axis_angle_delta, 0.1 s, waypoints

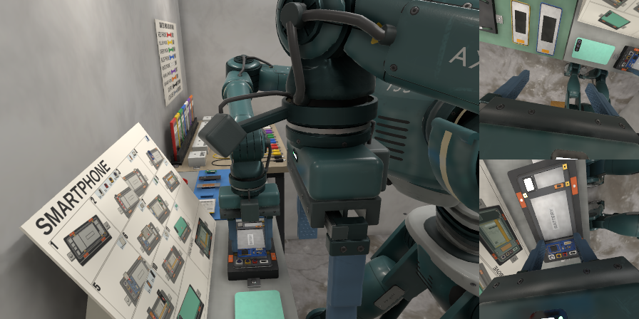R 357 7 861, -1 0 -100, -100 -1 1, 55. L 301 315 1051, 0 0 -100, 0 -100 0, 110. Base. Camera 368 562 1248, 1 -94 -35, -100 1 -5

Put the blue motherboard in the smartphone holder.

right position: 0.0 -0.1 -0.2; rotation: 1.00 0.01 0.00 3.4; gripper: 4.9
left position: 0.0 -0.1 0.1
base: 0.0 0.0 0.0
